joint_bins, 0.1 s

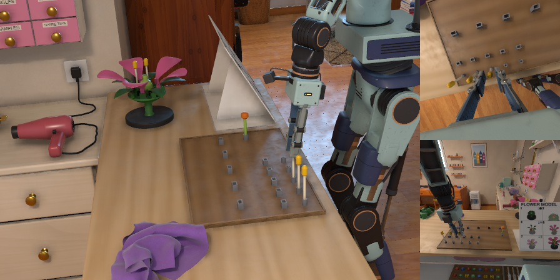R joints -77 52 -29 97 27 34 36, 361 436 890, 15 0 -99, 1 -100 0, 28. Torso joints 438. Base. Camera 650 1708 1527, -6 -90 -42, -99 10 -7

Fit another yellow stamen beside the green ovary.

128 128 128 128 128 128 128 12 128 128 128 128
